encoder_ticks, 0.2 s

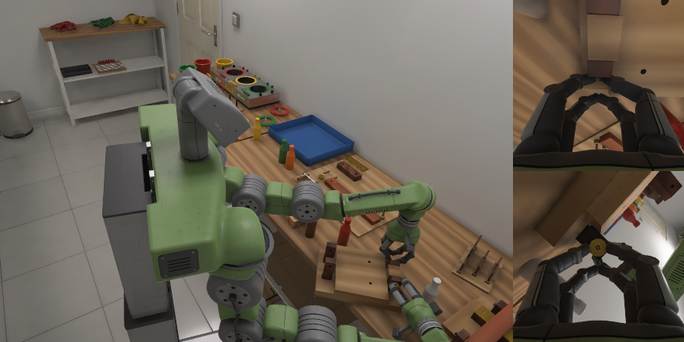R joints 25 5 69 18 121 -126 -90, 588 -170 77, 24 94 -24, -62 34 71, 20, tips 19 -18 146, 18 18 145, -18 5 143, -18 -6 144. L joints -25 55 24 30 56 -143 53, 634 -57 68, -1 0 -100, -89 47 1, 6, tips 18 12 145, 18 -11 144, -18 -4 146, -18 5 145. Torso joints 608. Base. Camera -41 -665 961, 25 76 -59, 96 -29 4
2333,2100,2837,2253,3422,615,1028,20,19,-18,146,18,18,145,-18,5,143,-18,-6,144,1767,2675,2327,2390,2686,424,2651,6,18,12,145,18,-11,144,-18,-4,146,-18,5,145,608,0,0,2048

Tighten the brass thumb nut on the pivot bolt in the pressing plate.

2333,2099,2838,2259,3418,617,1019,6,19,-17,145,18,16,145,-18,4,143,-18,-4,143,1768,2674,2328,2391,2687,424,2651,0,18,-27,115,17,41,96,-18,48,88,-18,-47,90,608,0,0,2048
